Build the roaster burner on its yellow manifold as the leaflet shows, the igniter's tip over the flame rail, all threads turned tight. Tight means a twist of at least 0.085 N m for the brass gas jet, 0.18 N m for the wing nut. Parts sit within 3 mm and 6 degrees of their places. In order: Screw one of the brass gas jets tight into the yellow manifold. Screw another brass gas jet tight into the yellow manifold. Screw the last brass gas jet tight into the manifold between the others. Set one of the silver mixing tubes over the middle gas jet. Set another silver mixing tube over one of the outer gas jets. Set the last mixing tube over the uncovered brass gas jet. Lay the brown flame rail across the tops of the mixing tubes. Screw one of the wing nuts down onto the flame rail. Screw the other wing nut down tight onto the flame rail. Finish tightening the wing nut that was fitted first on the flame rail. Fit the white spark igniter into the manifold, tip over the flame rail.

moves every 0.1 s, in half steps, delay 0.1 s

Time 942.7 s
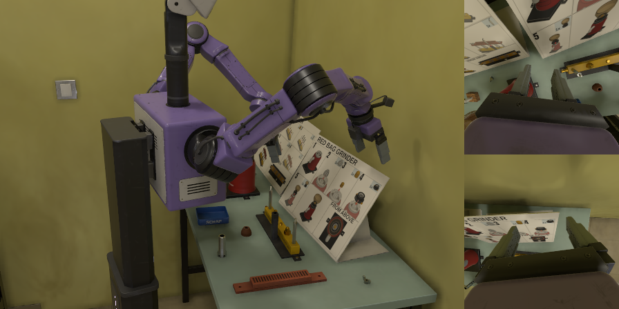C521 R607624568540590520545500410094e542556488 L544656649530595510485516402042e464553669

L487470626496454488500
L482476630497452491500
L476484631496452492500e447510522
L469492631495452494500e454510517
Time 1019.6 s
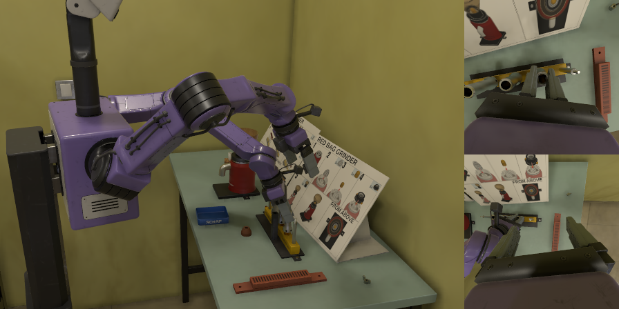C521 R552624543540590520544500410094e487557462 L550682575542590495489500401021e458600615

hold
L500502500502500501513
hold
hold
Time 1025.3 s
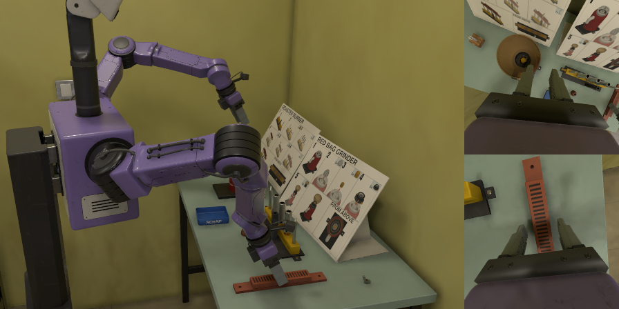C521 R538699523541591509523500403062e505584466 L513627657543588519542500409034e408564655

R508522503
R504512501
R503506499
hold
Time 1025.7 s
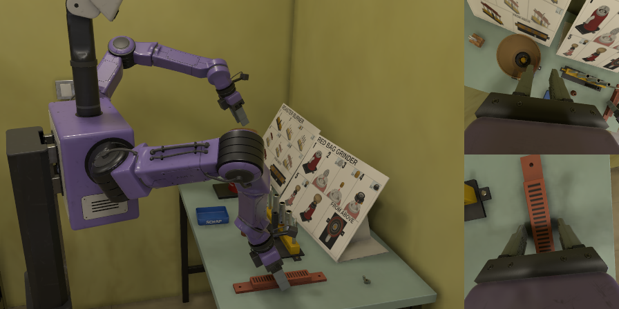C521 R539702523541591510523500403062e506586467 L513627657543588519542500409034e407564655

hold
hold
R500500500500500500460
R500500500500500500460
R500500500500500500460
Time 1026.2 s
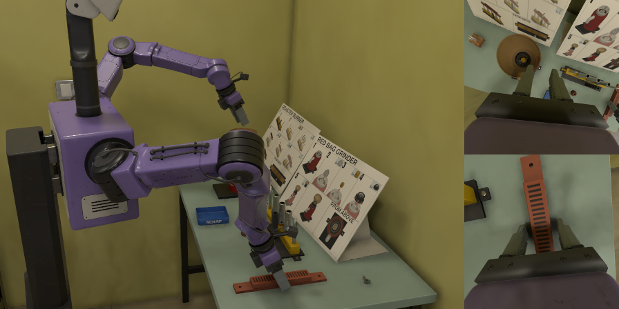C521 R539702523541591510523500403035e506586467 L513627657543588519542500409034e407564655

R500500500500500500490
R499488502500498500490
R499468502499496502490
R505436511499488502500
R512408525497478501500e472424503 L497498501500498500500
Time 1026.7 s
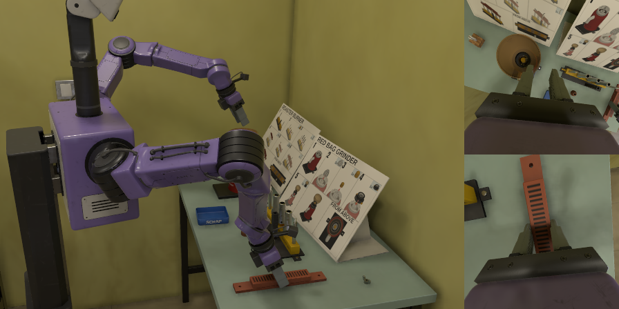C521 R539701523541591510524500403036e506585466 L513627657542588519542500409034e407565655

R517390543497466501500
R523388559497458501500
R526396568497454501500 L499500502
R529406575500452500500
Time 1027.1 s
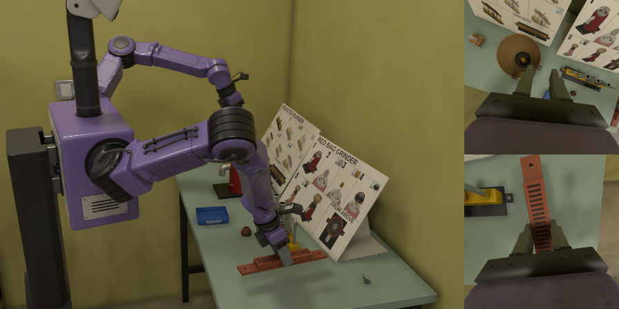C521 R542683530537592516543499410036e500570469 L513627657542588520543500410034e408564655

R526416576501450498500
R523426576504450498500
R516436576504452498500
R512446578504452498500
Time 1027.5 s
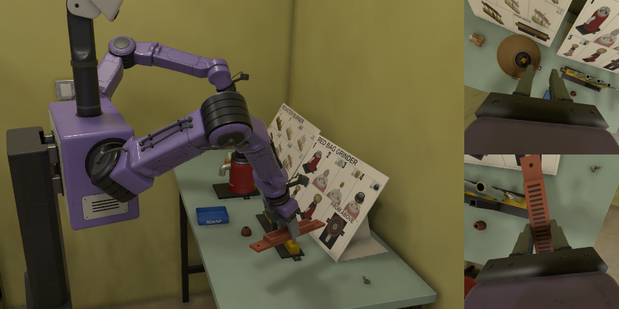C521 R546670543531592526567499426036e499568470 L513627657542588520543500410034e408564655

R507460579501452498500
R504470580501452498500
R498482581500452500500
R495490582500452500500
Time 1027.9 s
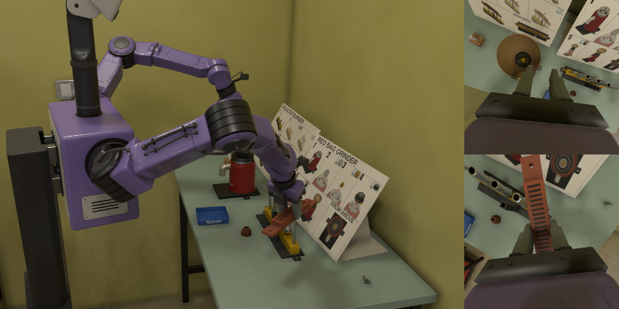C521 R548664556522591534585499447036e502573473 L513627657542588520543500410034e408564655

R493496582499452502500
R491500581499452502500
R491502581501452503500
R489504580502452501500
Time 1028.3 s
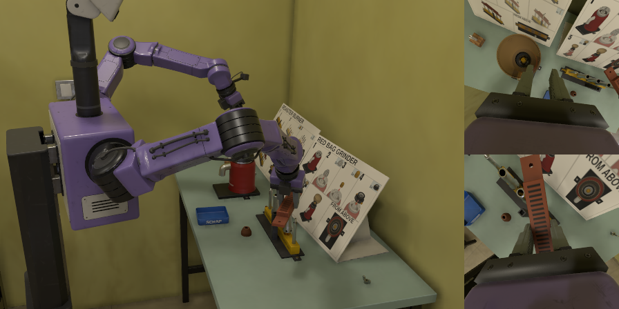C521 R547664570511592537596500473036e507580482 L513627657542588520543500410034e408564655

R490504578503452499500
R490504575503452499500
R493504568504454501500
R492506558504460501500
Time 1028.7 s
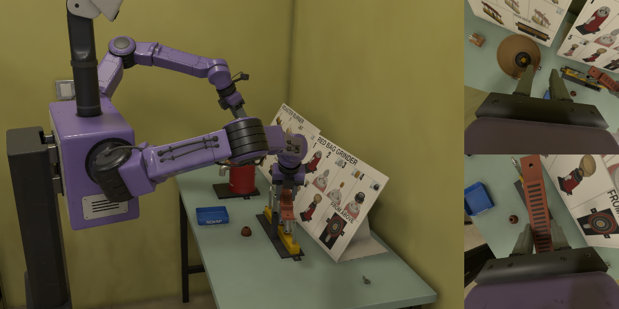C521 R545665583499592539600501502036e509588493 L513627657542588520543500410034e408564655

R495508543506468499500
R495508525506474499500
R497506512
R498502503503492499500
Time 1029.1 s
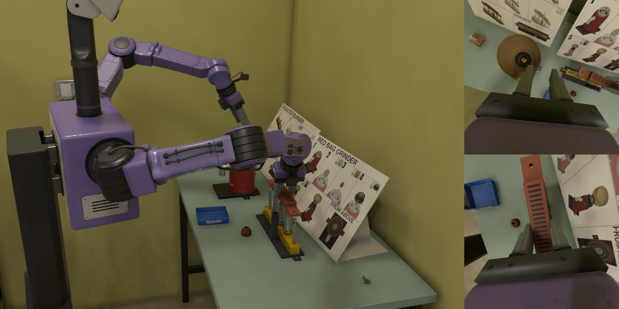C521 R545667591491591541598500521036e510593498 L513627657542588520543500410034e408564655

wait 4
R498496499
hold
hold
hold
R497504501500498500500
R497512501
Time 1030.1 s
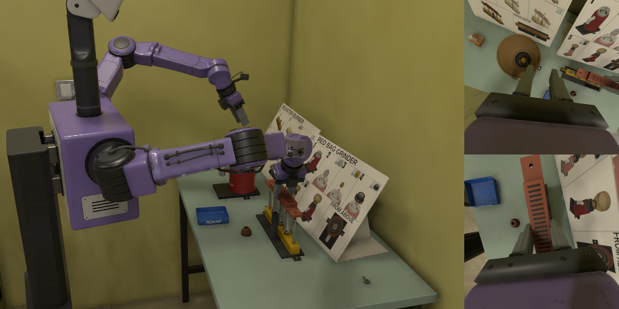C521 R545668591490591541597500523036e510594499 L513627657542588520543500410034e408564655

R497520501
R498520499
R498518499
R497518498
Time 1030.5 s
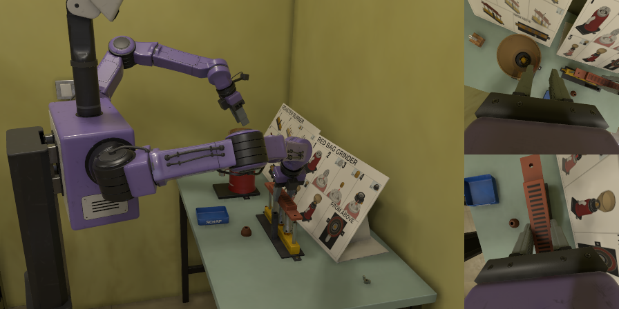C521 R544671591490591541597500524036e510596499 L513627657542588520543500410034e408564655

R498514499
R498510499
hold
hold
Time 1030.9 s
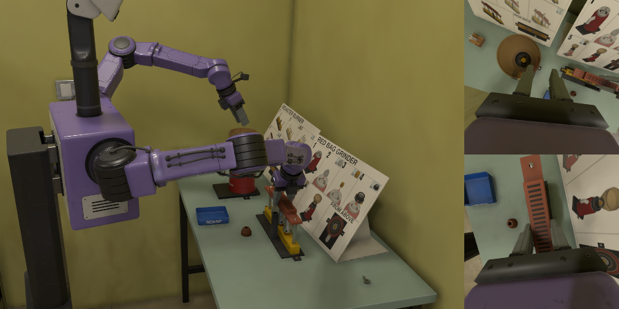C521 R544675591490591541597500524036e510598500 L513627657542589520543500410034e408564655

hold
R498500499500500500514
hold
hold
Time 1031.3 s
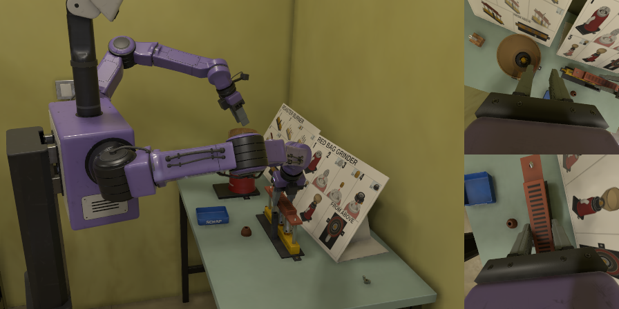C521 R544674591490591541597500524050e510598500 L513627657542588520543500410034e408564655

hold
R501492496
R502474487
R503458481e500468483
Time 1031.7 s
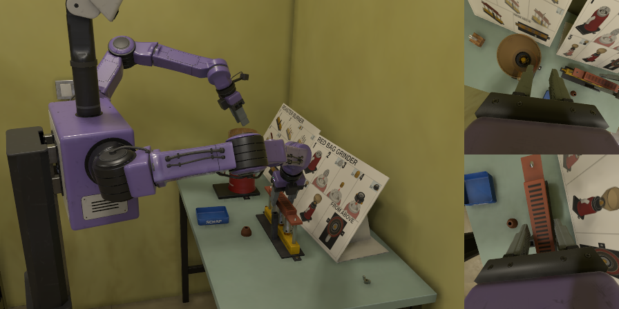C521 R544674591490591541597500524050e510598500 L513627657542588520543500410034e408564655

R505452479
R504462483
R502478489
hold
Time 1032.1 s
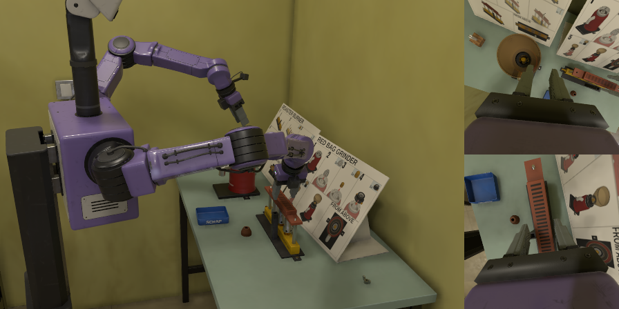C521 R545667587490591541597500524050e510592496 L513627657542588520543500410034e408564655

hold
hold
hold
R500494490497508498500
R502486479495518494500
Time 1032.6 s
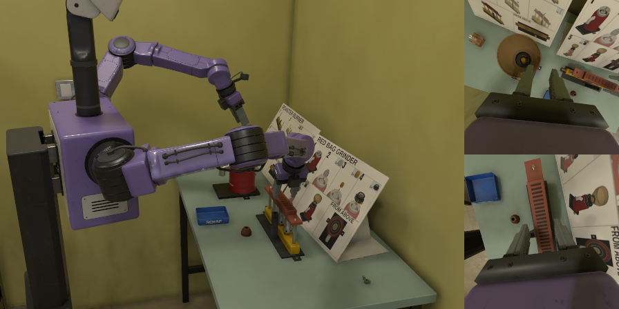C521 R545666587490591541597500524050e510592496 L513627657542588520543500410034e408564655

R504474466493528488500
R504468459493534486500
R504464455491540484500
R505462450491542484500
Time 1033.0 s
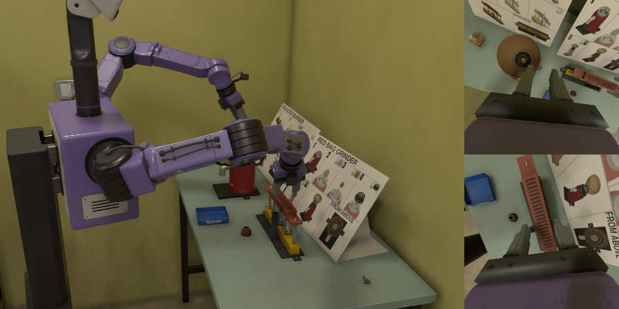C521 R546662582502592538600494508050e508583490 L513627657542588520543500410034e408564655

R506460448494544484500
R507460447497544486500
R505458446500544490500
R507456444500544493500
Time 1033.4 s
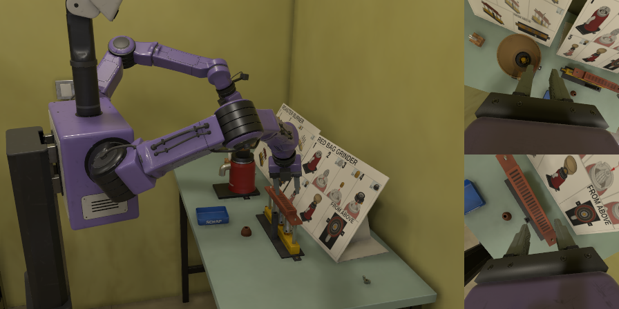C521 R547656573520592533597485483050e503571484 L513627657542588520543500410034e408564655

R505454443502546494500
R506454441504546498500
R504454440506546499500e465456466
R504454440506546502500e464460464
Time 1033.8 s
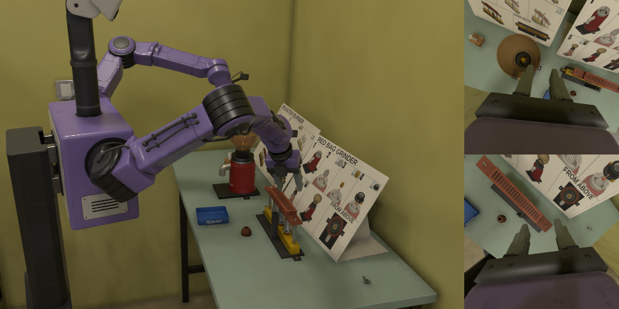C521 R548648564531591528589483458050e497564478 L513627657542588520543500410034e408564655

R504454440508546503500e465466462
R504454440508544506500e468474459
R506454438510544507500
R506454438510544507500
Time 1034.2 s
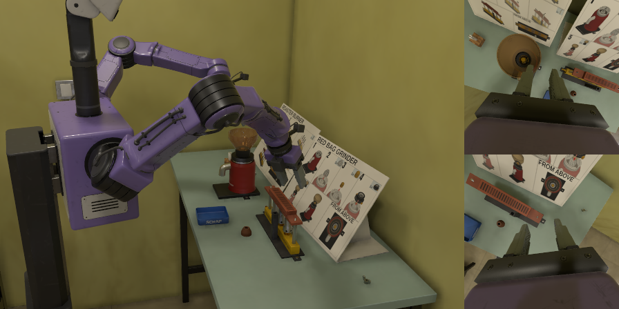C521 R548640553536590524575487435050e491558471 L513627657542588520543500410034e408564655

R504454437510544507500
R504456440510544507500
R503458446510540507500
R503464453508534506500
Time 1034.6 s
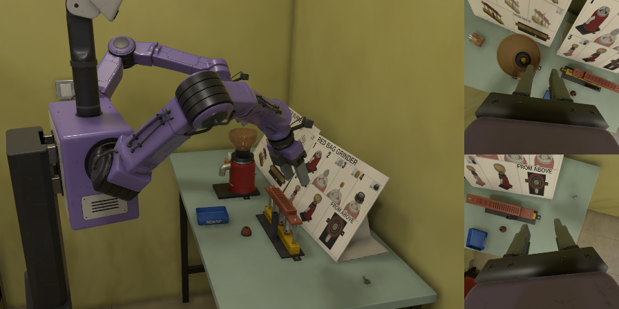C521 R549633544538590521558494419050e487556465 L513627657542588520543500410034e408564655

R502472465507526504500
R502480472505520503500
hold
R500494493
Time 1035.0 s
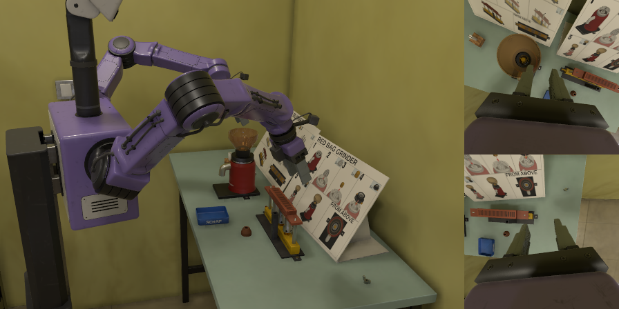C521 R549628537539590518542500409050e483555459 L513627657542588520543500410034e408564655

hold
hold
B501500500
B507500500
B518500500
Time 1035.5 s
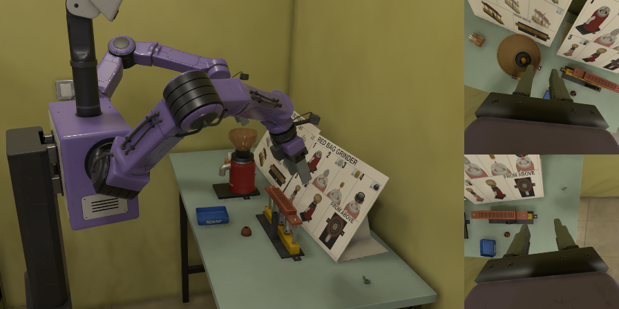C521 R549627536539590518541500409050e483555459 L513627657542588520543500410034e408564655

B532500499
B545500499
B556500499
B563500499
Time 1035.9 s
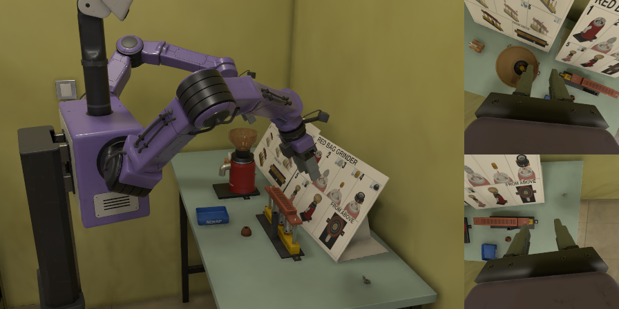C521 R561627541539590518541500409050e498555466 L525627662543588520542500409034e423564662

B567500498
B568500498
B566500498
B560500498
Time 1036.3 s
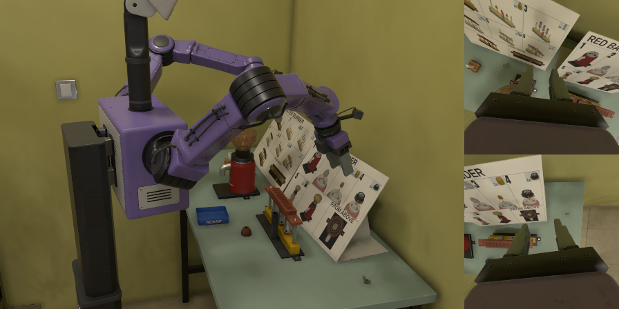C521 R586627552539590518541500409050e523555477 L551627673542588520542500409034e448564673

B551500498
B540500499
B527500499
hold
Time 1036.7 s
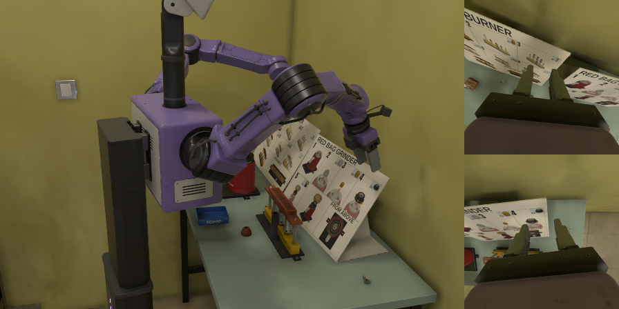C521 R605628560539591517541500409050e538555483 L570628681542589519542500409034e465564680

hold
hold
hold
hold
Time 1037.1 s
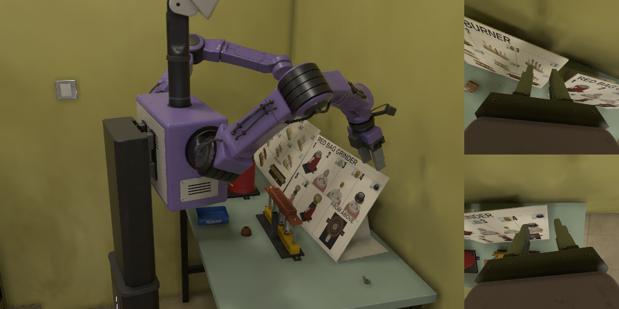C521 R605627559539590518540500409050e538555483 L570627681543588519542500409034e465564680

hold
hold
hold
hold
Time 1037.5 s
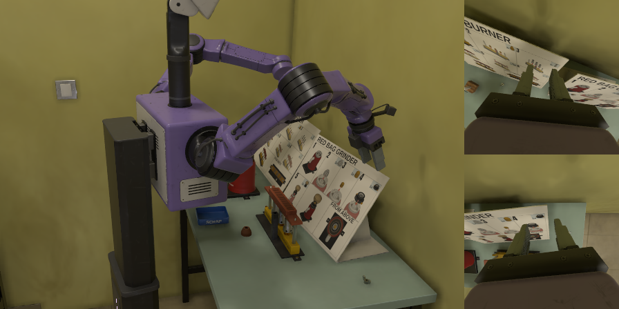C521 R606628560539590517540500409050e538555483 L571628681542589519542500409034e465564680

hold
hold
hold
hold
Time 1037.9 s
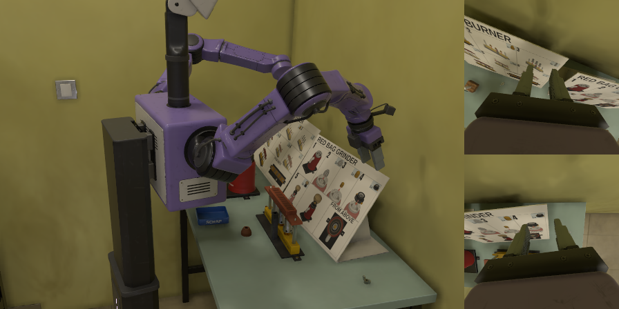C521 R605627560539590518540500409050e538555483 L571627681542588519542500409034e465564680

R498512492497492498486
R497526483491482496500
R496544473485472494500
R497554469482466495500
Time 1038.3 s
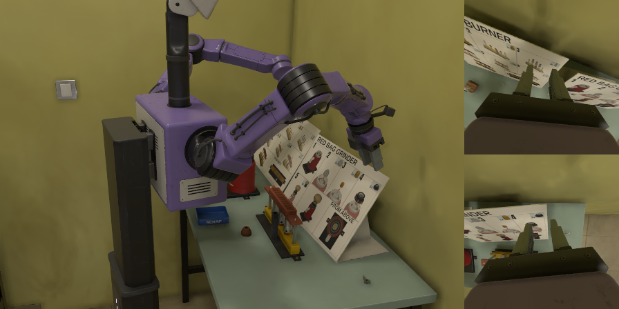C521 R605630558539590517546497411036e539556482 L570627681543588519542500409034e465564680

R496560466480462494500
R496560463478462493500
R496560463478460493500
R494560462478460493500
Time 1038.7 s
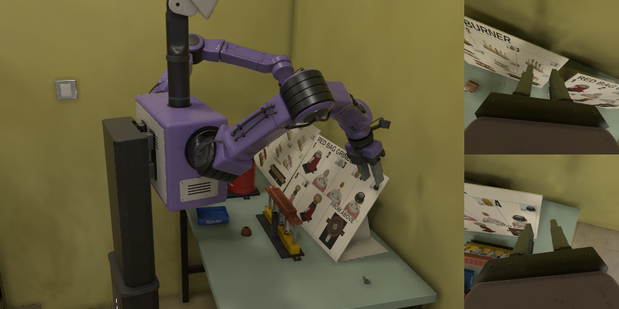C521 R605640553539591515563485424036e540559480 L571627681542588519542500409034e465564680

R496562463479460495500
R496562463479460495500
R496562463479460498500
R496562463479460498500
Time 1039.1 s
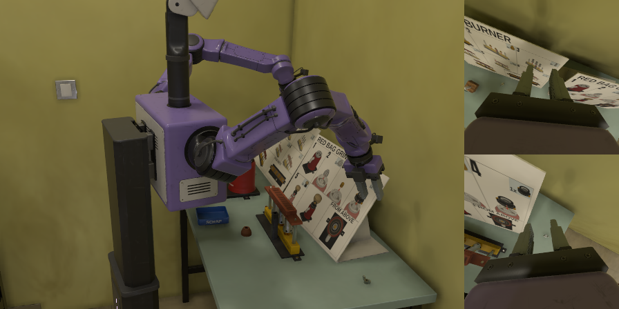C521 R604650546539591513579474444036e541562478 L571627681542588519542500409034e465564680

R494562462478460500500
R496560463478460500500
R494562462479460503500
R496562463479460505500e515514506
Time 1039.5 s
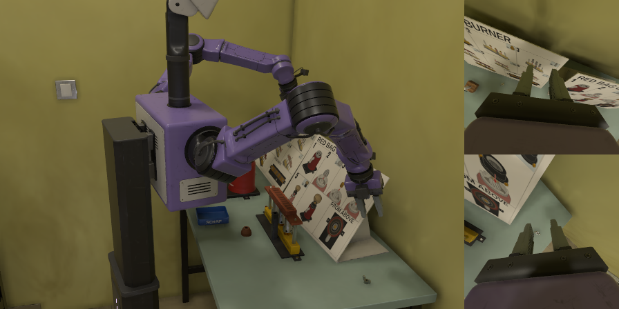C521 R603660541537592510588469465036e543564477 L571627681542588519542500409034e465564680

R496562463482460509500e517516507
R496560463480460511500
R495558465484460513500
R494556467484460516500
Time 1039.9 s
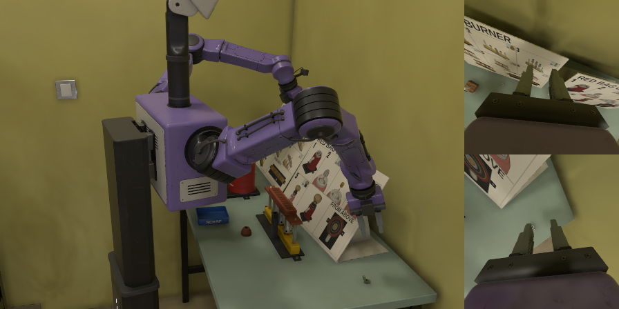C521 R602672534529595507595471494036e546567478 L571627681542588519542500409034e465564680

R493554468485462519500
R493552471487462520500
R495550472487462523500
R495550475489464524500
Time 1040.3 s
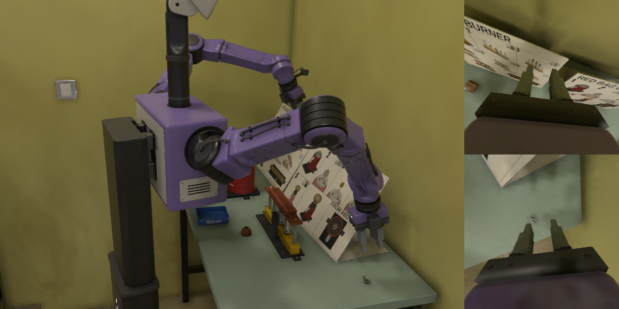C521 R601681529518598504597482518036e550573478 L571627681542588519542500409034e465564680

R494548477491466523500
R494546484494472520500
R495542489496478517500
R496534495498484511500
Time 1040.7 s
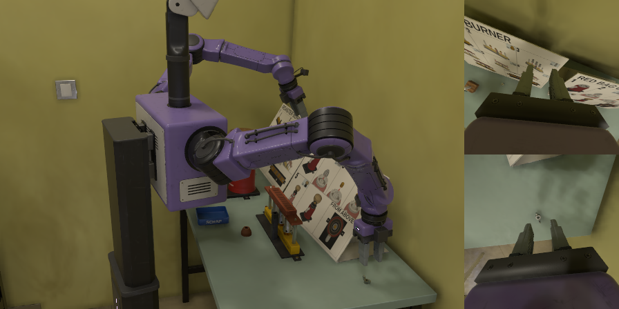C521 R600689525504600501593496537036e554579480 L571627681542588519542500409034e465564680

R498522496498490506500
hold
hold
hold
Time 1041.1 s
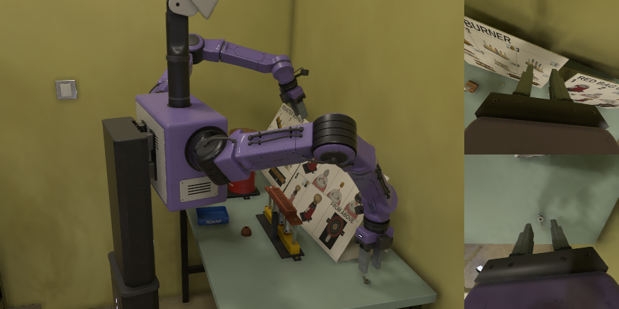C521 R600693524500600500591500542036e556581481 L571627681542588519542500409034e465564680

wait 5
R497518501500494500500
R496536499500490500500
R496550499499490502500
R497550501500494500500
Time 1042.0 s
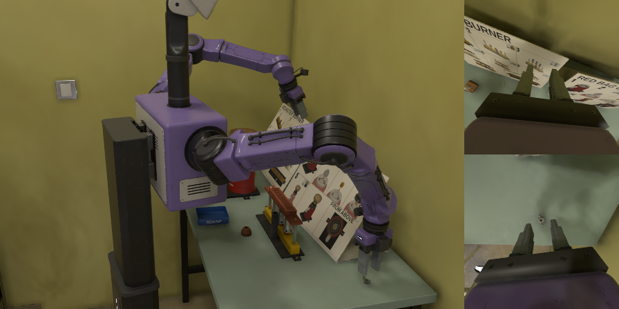C521 R600695524500600500590500544036e556583482 L570627681542588519542500409034e465564680

R499542502
R498532499
hold
R500506500
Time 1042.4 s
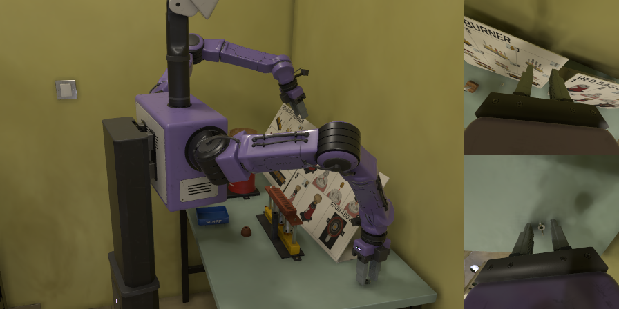C521 R599703524500600500588500547036e559587484 L571627681542588519542500409034e465564680

hold
hold
R500500500
R500500500500500500464
hold
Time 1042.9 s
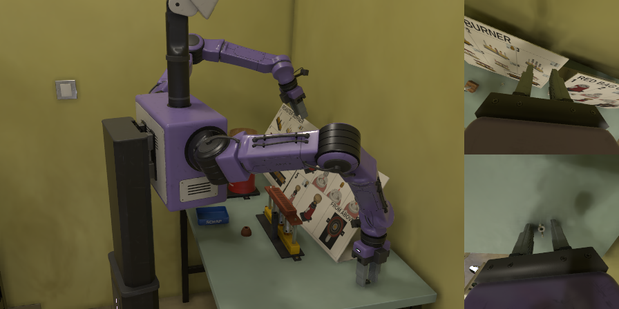C521 R600704524500600500588500547036e559587484 L571627681542588519542500409034e465564680

hold
hold
R500496500
R499482502499498497500
R496462507502498494500
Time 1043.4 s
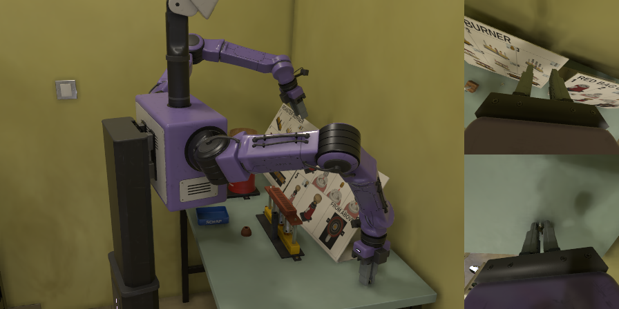C521 R600704524500600500588500547013e559587484 L571627681542588519542500409034e465564680

R484446520504496483500e476448486
R468436536508494474500e469434489
R450432556510490468500e466424501
R437432568510490468500
